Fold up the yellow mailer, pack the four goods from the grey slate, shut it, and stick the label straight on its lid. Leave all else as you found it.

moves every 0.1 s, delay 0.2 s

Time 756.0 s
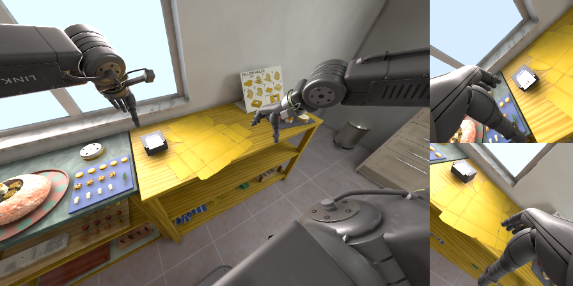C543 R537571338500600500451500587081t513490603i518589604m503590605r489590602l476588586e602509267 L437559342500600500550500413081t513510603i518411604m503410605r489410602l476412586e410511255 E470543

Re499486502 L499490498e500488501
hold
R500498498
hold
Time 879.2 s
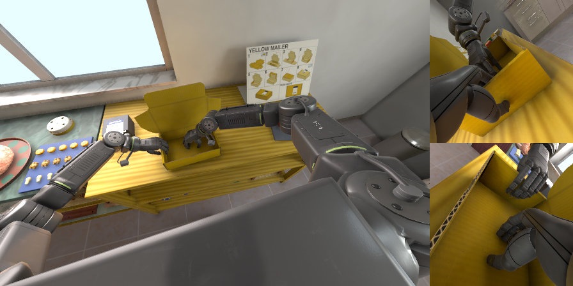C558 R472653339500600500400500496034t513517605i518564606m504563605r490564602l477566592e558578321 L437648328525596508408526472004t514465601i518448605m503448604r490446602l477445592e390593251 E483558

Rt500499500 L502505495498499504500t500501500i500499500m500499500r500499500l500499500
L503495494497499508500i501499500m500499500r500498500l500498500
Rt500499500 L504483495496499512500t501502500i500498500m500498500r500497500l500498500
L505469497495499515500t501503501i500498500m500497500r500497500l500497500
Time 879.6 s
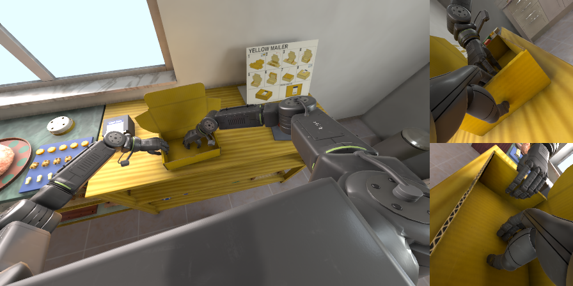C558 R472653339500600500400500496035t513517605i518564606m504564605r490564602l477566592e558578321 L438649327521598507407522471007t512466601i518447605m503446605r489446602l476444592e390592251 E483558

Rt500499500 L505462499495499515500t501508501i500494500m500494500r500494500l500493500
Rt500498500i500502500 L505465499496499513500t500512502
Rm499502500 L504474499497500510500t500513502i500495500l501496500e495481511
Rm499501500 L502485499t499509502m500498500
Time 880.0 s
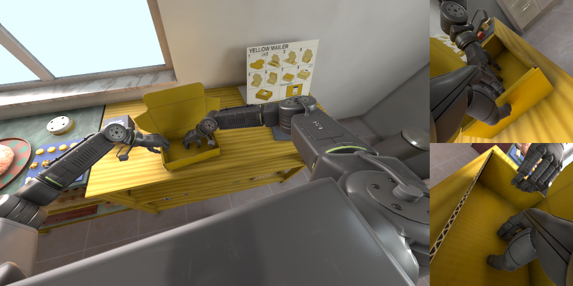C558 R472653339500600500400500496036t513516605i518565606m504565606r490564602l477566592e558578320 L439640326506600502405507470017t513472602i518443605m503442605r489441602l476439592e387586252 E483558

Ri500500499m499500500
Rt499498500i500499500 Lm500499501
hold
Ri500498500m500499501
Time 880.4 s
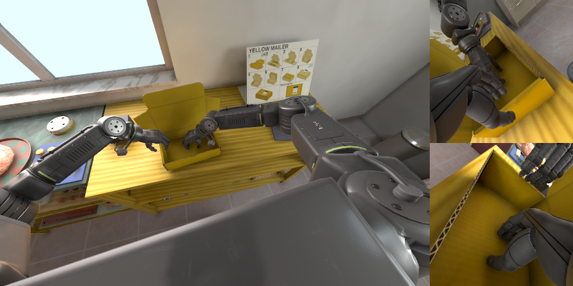C558 R472653339500600500400500496038t513515604i518566605m503565605r490564602l477566592e558578320 L439634326500600500405500470031t513483604i518439605m503439605r489439602l477437592e385581255 E483558

hold
hold
Ri500499500
L500500498
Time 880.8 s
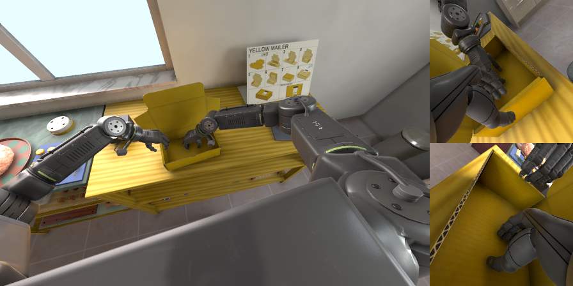C558 R472653339500600500400500496037t512514604i518564605m503564605r490564602l477566592e558578320 L439634326500600500405500470031t513483604i518439605m503439606r489439602l477437592e385581255 E483558

Rt500501500
hold
hold
Rm501500500 L502500499500499500500t500497500i500502500m500504499r500502500l500502500
Rt500502500 Lt500495500i500504500m500506499r500504500l500504500
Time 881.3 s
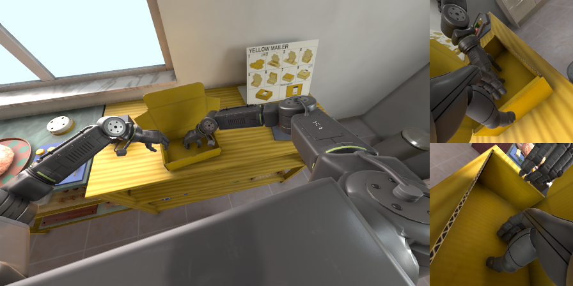C558 R472653339500600500400500496037t512514604i518564605m503564605r490564602l477566592e558578320 L439634325500600500405500470031t513483604i518439605m503439606r489439602l477437592e385581254 E483558

Rm501500501 L503500500500498500500m500505500r500504500
L503501500t500496500i500504500m500504500r500505500l500504500
L503501501500498500500t500496500i500504500m500504500r500504500l500505500
Rt500503500 L503502500t500496500i500504500m500505500r500504500l500505500
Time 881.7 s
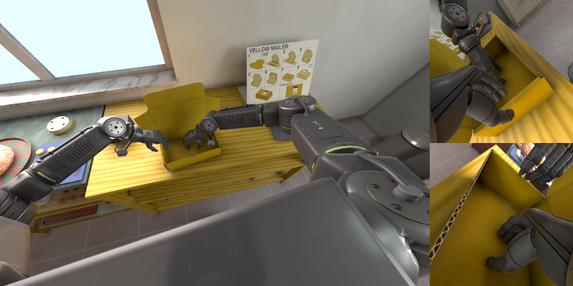C558 R472653339500600500400500496037t512514604i518564605m504564605r490564602l477566592e558578321 L439634325500600500405500468022t513478604i518443605m503444605r489443602l477441592e385581254 E483558

L502504500500498500500i500504500m500505500r500504500l500506500
L502508500t500496500i500504500m500505500r500504500l500506500
L501512500t500496500i500504500m500505500r500504500l500506500
L501513500t500496500i500504500m500505500r500505500l500506500
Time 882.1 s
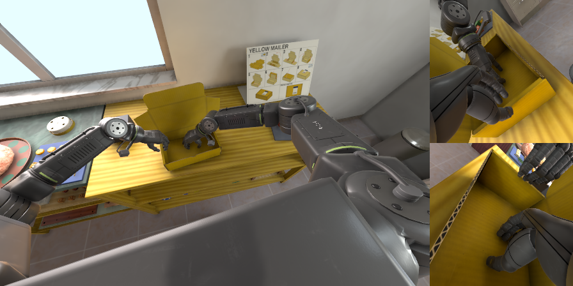C558 R471653339500600500400500496036t513515605i518564605m504564605r490564602l477566592e558578321 L440636326500600500406500467012t513474604i518448605m503450605r489448602l477447592e385582254 E483558

Rm499501500 L501509500t500501500i500504500m500505500r500505500l500506500
L501505500i500504500m501500500r500505500l500505500
L501496499i500504500m500499500r500505500
L500486499i500505500r500504500
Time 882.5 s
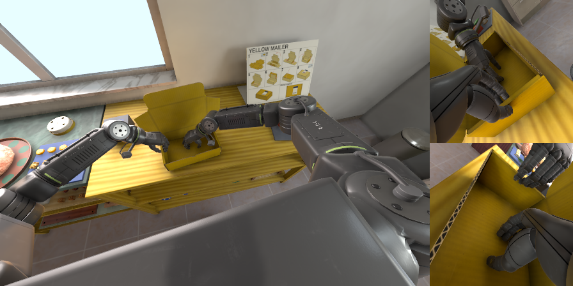C558 R472653339500600500400500496036t512515605i518564605m504564605r490564602l477566592e558578321 L440638326500600500406500466008t513474605i518452605m503454605r489453602l476454592e386583255 E483558

L500478499t500499500r500501500l501501500
Rm500500501 L500474500t502481494i499508496m500505498r501503499l500501500
Rt501501500 L501482499t504465483i498516491m501510495r501505498
L500490499t507458472i498521487m501514493r501506497
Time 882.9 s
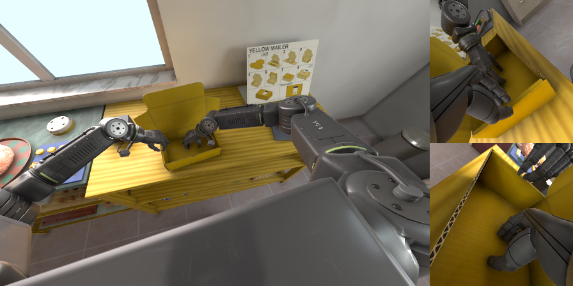C558 R472653339500600500400500496036t512516604i518564605m503564605r490564602l477566592e558578320 L440634326500600500406500466006t513474604i518457605m503453605r489456602l477456592e385582254 E483558

Lt500503503i500500502m500501502r499500500
Rt501501500m500500501 L500499500t501506504
Lt500504504r499497502
Rt501501500 Lt501492498i499507498m500502499r500499501
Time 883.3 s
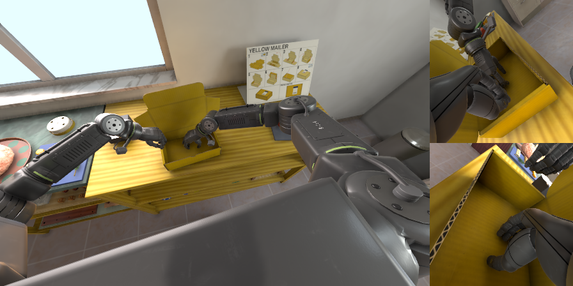C558 R471653339500600500400500496036t512515604i518564605m503564605r490564602l477566592e558578321 L440630326500600500406500466000t512463603i518456606m504458605r489459601l476457592e384580254 E483558

R506500500500499499500 Lt501497499i499504499m500501499
R512496503500497498500 Lt501497499m500502499
R518486504500496498500m500499500
R521472502t500499500 Lt501496499i500504499
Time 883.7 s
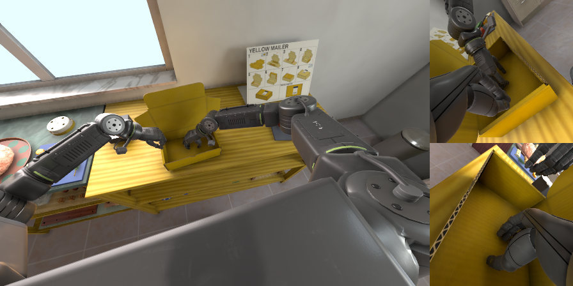C558 R472653339500600500400500496035t513516605i518564605m503564606r490564602l477566592e559578320 L440631326500600500406500466000t512464604i518457606m503458605r489458602l476457592e385580254 E483558

R521459498500498499500
R521451495e526470503 Lt501496499
R519453493
R515461494 Lt501497499
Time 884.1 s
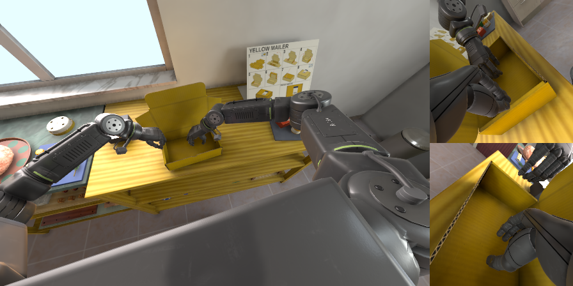C558 R479644339502600500400502492035t513515605i518564605m503563605r490564602l477566592e565573320 L440631325500600500406500466000t512464604i518457606m503459605r489458602l476457592e384580254 E483558

R510474495 Li500503499m500501500
R505486497 Lt501498499
Lt501497499
hold
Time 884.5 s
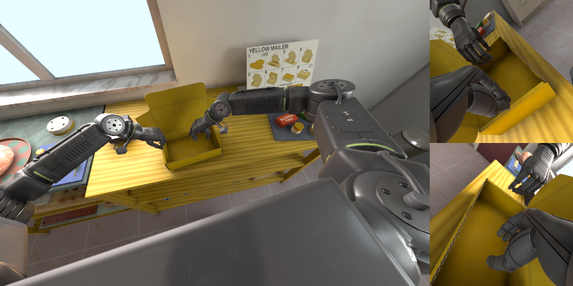C558 R483632338502600500400502492035t513515604i518564605m503563605r490564602l477566592e572565321 L440631326500600500406500466000t512464604i518457606m503458605r489458602l476457592e384580254 E483558

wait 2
Rt499498500i500504500m500501500
Rt499486501i500517499m500510500r500504500l500501500
Rt498470497i500533493m500524497r500518499l499510498
Rt500461488i500539486m500538490r500531495l499519495
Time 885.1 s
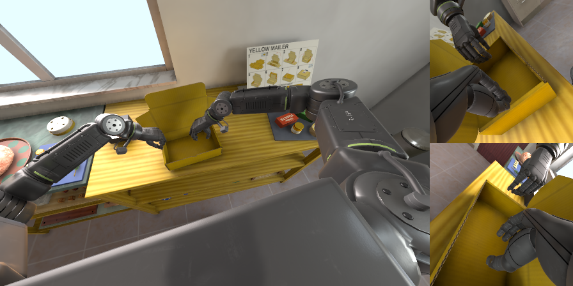C558 R483631338502600500400502492037t513514605i518565605m503564606r490564602l477566592e573565320 L440631326500600500406500466000t512464604i519457606m503459606r489458602l476457592e384580254 E483558

Rt499467485m500535488r500537488l497530486
Rt499480487i500517490r500528489l497531479
Rt501491492m500513492r500516492l498521483
Rr500509494
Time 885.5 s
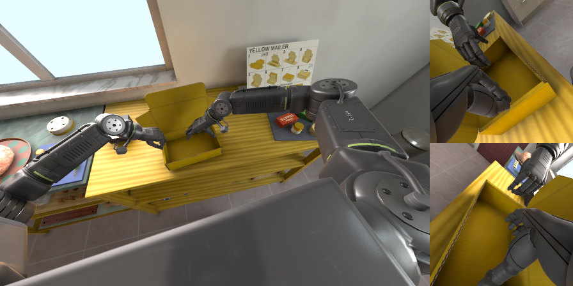C558 R483631338502600500400502492081t512478597i518603595m503598599r489592598l476584587e573565320 L440631326500600500406500466000t512464604i519457606m503459606r489458602l476457592e384580254 E483558

Ri500501499l500503496
hold
hold
hold
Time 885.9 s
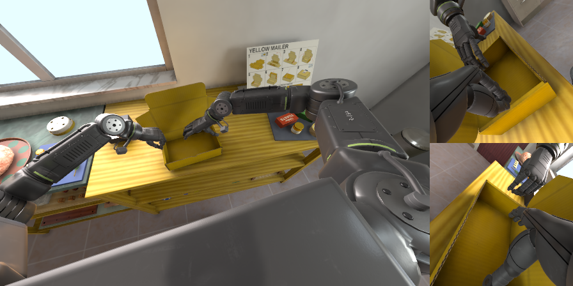C558 R483631338502600500400502492081t513469589i518610590m503611591r489610588l474605570e573565320 L440631326500600500406500466000t512464604i519457606m503459606r489458602l476457592e384580254 E483558

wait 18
R502499499500501500500r500500501l501499501
R509498501500504500500t500506505i500494505m500494505r500494505l502494506 L499500499500497498500t501499499i500500499m500499499r500498500l500498500
R518496503501509500500t500511509i500489509m500488509r500488509l502490510 L496501498501493496500t500506500i500494501m500493500r500492501l500493500
R530494505501514501500t500511509i500488509m500488509r500487509l501488510 L493502498502487492500t500513500i500488500m500488500r500488500l500487500
R540492506501519501500i500488508m500488508r500488508l500489508 L490502497503483490500t500514500i500487500m500486500r500491500
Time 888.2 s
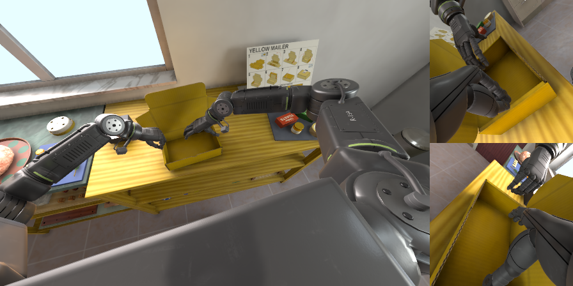C558 R485631338502600500400502494081t513471591i518607592m503608593r489608590l476600576e574564320 L440631326501600500406501465000t512464604i519457606m503458605r489457602l476456592e384580254 E483558

R546492508500522501500t500504502i500487507m500488507r500489507l500490507 L489503496503480488500t500510500i499490499r500491500
R549491509500524501500t500503501i500488506m500488505r500489505l500490505 L488503496504480488500i499495499r500495500l501495500
R549492509500524501500t500505502i500488504m500488503r500488503l500495502e538489476 L488504496504480487500t501501501
R549492509500524501500t500507504i500490502m500489501r500488501l500498501 L488504497504480487500
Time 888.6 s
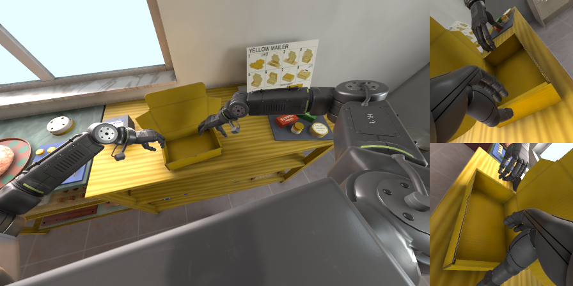C558 R498629341501600500401501516081t513481599i518592602m503593603r489593600l477585587e585562315 L437632325512599504416512448021t512478604i518444605m503444605r489445602l476444592e382581247 E483558

R549493509500524500500t500508504m500494500r500490500l500498501 L488505496503479487500
R549493509500524500500t499509504i500495500m500495500r500496500 L488504496503479488500
R549495509500523500500t500512502i500496500m500495500r500497500l500499501 L488504496504479488500e495499478
R548496509500523500500t500511501m500496500l500499501 L488504496504479488500
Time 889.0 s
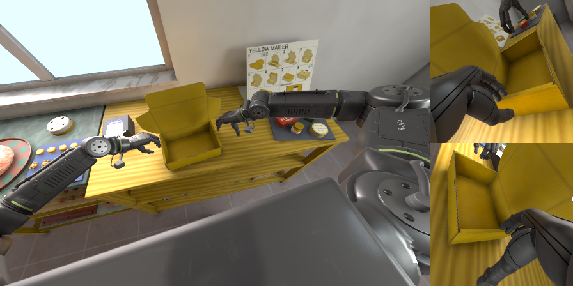C558 R514626344500600500410500543079t513489603i518580605m503581605r490579602l477580590e598559306 L433633325525596512433526430022t513478605i518443605m503443605r489443602l477441592e379583238 E483558

R548498509500524500500t500505500 L488504496504480487500
R549499509500524500500t500503500 L489505496503480487500
R549499510501524500500t500502500i500498500m500499500 L488505496503480487500
R549499510500524500500t500510501i500494500m500497500 L489505496504479488500
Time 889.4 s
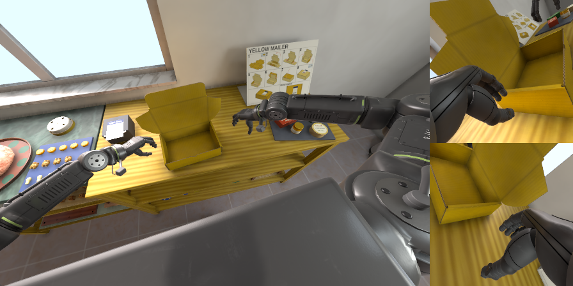C558 R530626347500600500425500566065t513500605i518577605m503577605r490578602l477578590e607557297 L429635324534591523456537418022t513478605i518443605m503443605r489443602l477441592e377583230 E483558

R549499509500524499500t500501500i500499500m500499500 L490504496504479488500
R549499509500524499500i500502500m500501500 L491503497504480487500
R548500509500524499500t500497499 L490504496504480487500
R548500509500524500500m500501500 L488505496504479487500
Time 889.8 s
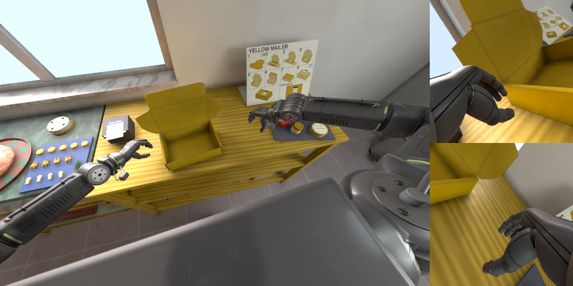C558 R549625351500600500449500586059t513503605i518575606m503576605r490578602l477578590e614554286 L426636324540584537486546412022t513478605i518443605m503443605r489443602l477441592e379587221 E483558

R548500509500524500500 L487505496503479488500
R549499509501523500500 L487505496503479487500
R549499510501523499500 L486501498501480486500
R549499510500524499500 L485497501500481485500
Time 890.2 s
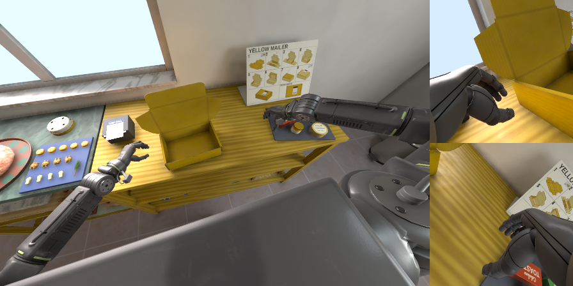C558 R565626354499600500475500597062t513502604i518577605m503577605r490578602l477578590e617552280 L422637324542576550513549414022t513478605i518443605m503443605r489443602l477441592e391602210 E483558

R548499510500524499500 L483488506497484482500
R548499509500524500500 L482481510495488480500
R548499509500524500500 L481473514493493479500
R548499509500524500500 L481467517492497478500
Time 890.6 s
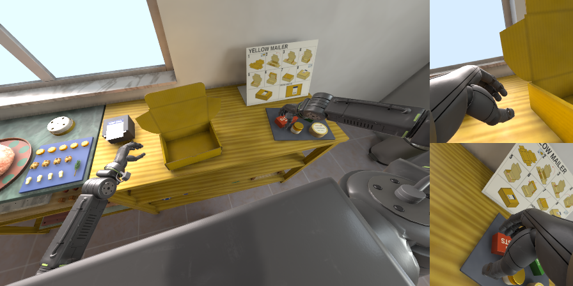C558 R581625358500600500502500600062t513502604i518577605m503577605r490578602l477578590e618551277 L416634325546568556539542418022t513478605i518443605m503443605r489443602l477441592e402611207 E483558

R548499509501524499500 L480464519492499478500
R547500509501523499500 L481463519491500478500
R541507507500520499500 L481463519491500478500
R532516505500516500500 L482464518491500479500
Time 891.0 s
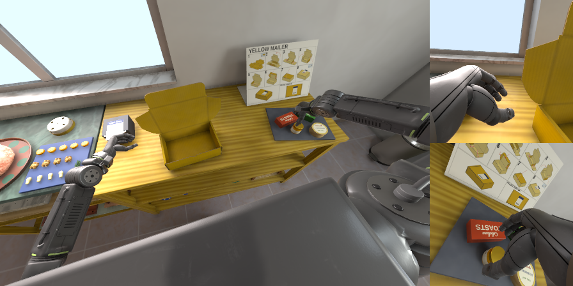C558 R596626361500600500526500597062t513502604i518577605m503577605r490578602l477578590e619550276 L411624331559561552548525416022t513478605i518443605m503443605r489443602l477441592e398609212 E483558

R520524503500510500500 L484469515493500482500
R509526501 L487476511495500486500
R503519500 L492486506497500491500
L496493502
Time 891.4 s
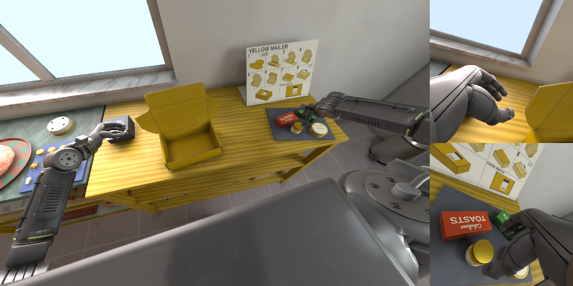C558 R606632363499600500543500590062t513502604i518577605m503577605r490578602l477578590e618552278 L406612337574549546552503414022t513478605i518443605m503443605r489443602l477441592e392604222 E483558

hold
hold
hold
hold
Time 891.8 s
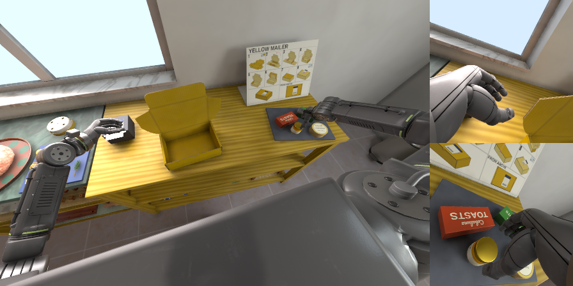C558 R606635363500600500543500590062t513502604i518577605m503577605r490578602l477578590e617553279 L405610338575547546552500414022t513478605i518443605m503443605r489443602l477441592e391603224 E483558

hold
hold
L499499498
hold
hold
L499500499
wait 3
R498510501
R497521502
R497529503
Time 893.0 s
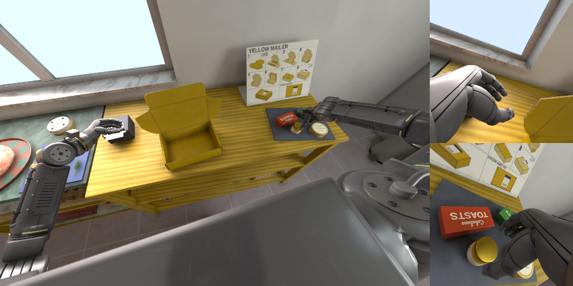C558 R606635363500600500543500590062t513502604i518577605m503577605r490578602l477578590e617553280 L405610338575547546552500414022t513478605i518443605m503443605r489443602l477441592e391603224 E483558

R498529502
R499520500e494507512
Re496503508
hold
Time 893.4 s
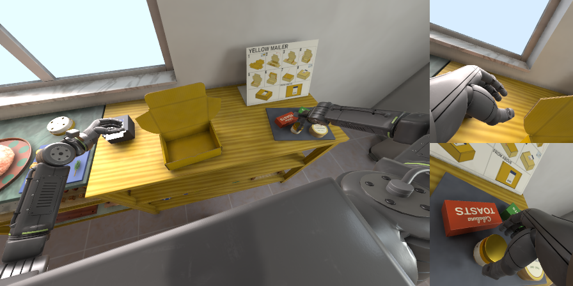C558 R606643364500600500543500590062t513502604i518577605m503577605r490578602l477578590e615556283 L405610338575547546552500414022t513478605i518443605m503443605r489443602l477441592e391603224 E483558

hold
hold
hold
Rt500506500i500496500m500495500r500495500l500492501
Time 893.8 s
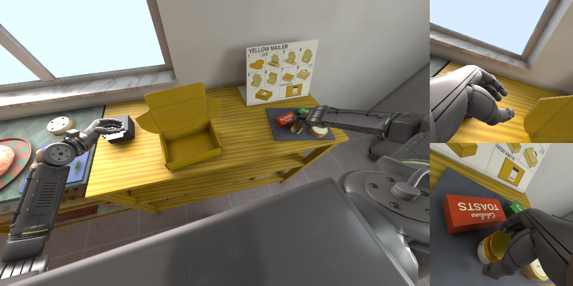C558 R606646364500600500543500590062t513502604i518577605m503577605r490578602l477578590e615557285 L405610338575547546552500414022t513478605i518443605m503443605r489443602l477441592e391603224 E483558

hold
Rt500506500i500496500m500495500l500493501
Rt500505500i500496500m500495500r500495500l500494500
Rt500505500i500496500m500495500r500495500l500494500
Rt500505500i500495500m500495500r500495500
